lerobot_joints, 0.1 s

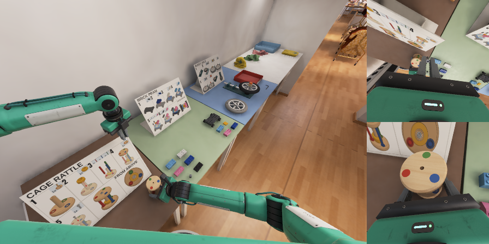R joints 30 15 -86 91 -160 28 -166, 398 175 818, 24 75 -62, 95 -30 1, 75. L joints 88 61 -95 116 86 -84 -59, 514 301 1113, 0 0 -100, 91 -42 0, 10. Torso joints 810. Base. Camera 136 7 1603, 70 4 -71, 6 -100 0
{"right_j1.pos": 30.2, "right_j2.pos": 15.0, "right_j3.pos": -86.2, "right_j4.pos": 90.5, "right_j5.pos": -159.9, "right_j6.pos": 28.3, "right_j7.pos": -166.0, "right_grip.pos": 68, "left_j1.pos": 88.2, "left_j2.pos": 60.8, "left_j3.pos": -95.2, "left_j4.pos": 115.8, "left_j5.pos": 85.8, "left_j6.pos": -84.2, "left_j7.pos": -59.4, "left_grip.pos": 9, "t1.pos": 810.1, "forward.pos": 0.0, "left.pos": 0.0, "turn_left.pos": 0.0}

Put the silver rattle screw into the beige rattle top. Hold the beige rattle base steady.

{"right_j1.pos": 30.2, "right_j2.pos": 15.0, "right_j3.pos": -86.2, "right_j4.pos": 90.6, "right_j5.pos": -159.9, "right_j6.pos": 28.4, "right_j7.pos": -166.0, "right_grip.pos": 59, "left_j1.pos": 85.6, "left_j2.pos": 58.8, "left_j3.pos": -95.9, "left_j4.pos": 121.6, "left_j5.pos": 82.8, "left_j6.pos": -82.9, "left_j7.pos": -51.3, "left_grip.pos": 0, "t1.pos": 809.8, "forward.pos": 0.0, "left.pos": 0.0, "turn_left.pos": 0.0}
